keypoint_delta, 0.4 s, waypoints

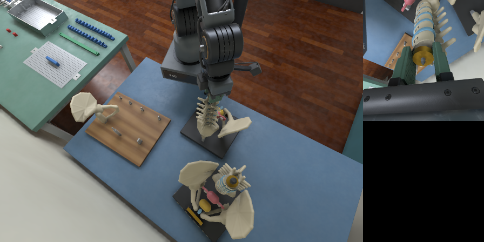R 60 480 302, -1 100 0, 27 0 -96, 29. Base. Camera 868, -7 91 41, 100 7 0

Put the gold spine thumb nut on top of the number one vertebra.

R502502503525500469476500531 B500500500
